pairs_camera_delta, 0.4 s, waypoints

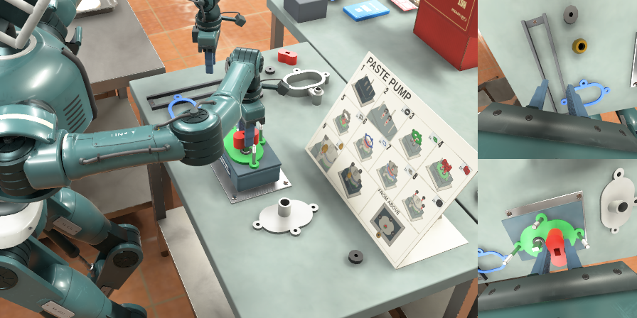R 17 -52 1426, 1 74 67, 38 62 -69, 26. L -79 -264 1682, 1 74 67, -10 67 -73, 36. Base. Camera 1044, 0 -74 -68

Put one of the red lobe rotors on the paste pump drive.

R: position x=+0 y=+17 z=+15 grip=-26 | L: position x=+0 y=+0 z=+0 | base forward=+0 left=+0 turn_left=+0.0
